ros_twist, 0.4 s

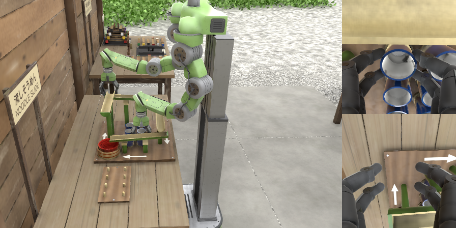R 506 -312 227, 0 0 -100, -100 1 0, 52, tips 18 -34 146, 18 34 147, -18 34 147, -18 -34 147. L 301 -8 70, 0 0 -100, 100 0 0, 40, tips 19 27 146, 18 -29 146, -18 -29 146, -18 28 146. Base. Camera 291 1606 1086, -9 -88 -47, -100 9 3

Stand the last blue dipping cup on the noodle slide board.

right_twist: {linear: {x: 0.000, y: 0.000, z: 0.000}, angular: {x: 0.00, y: 0.00, z: 0.00}}
right_gripper: {position: 0.051}
right_thumb: {thumb_x: 0.000, thumb_y: 0.000, thumb_z: 0.000}
right_index: {index_x: 0.000, index_y: 0.000, index_z: 0.000}
right_middle: {middle_x: 0.000, middle_y: 0.000, middle_z: 0.000}
right_ring: {ring_x: 0.000, ring_y: 0.000, ring_z: 0.000}
left_twist: {linear: {x: 0.000, y: 0.000, z: 0.000}, angular: {x: 0.00, y: 0.00, z: 0.00}}
left_gripper: {position: 0.051}
left_thumb: {thumb_x: 0.002, thumb_y: 0.036, thumb_z: 0.007}
left_index: {index_x: 0.000, index_y: -0.044, index_z: 0.010}
left_middle: {middle_x: 0.000, middle_y: -0.043, middle_z: 0.008}
left_ring: {ring_x: 0.000, ring_y: 0.044, ring_z: 0.009}
cmd_vel: {linear: {x: 0.000, y: 0.000}, angular: {z: 0.000}}
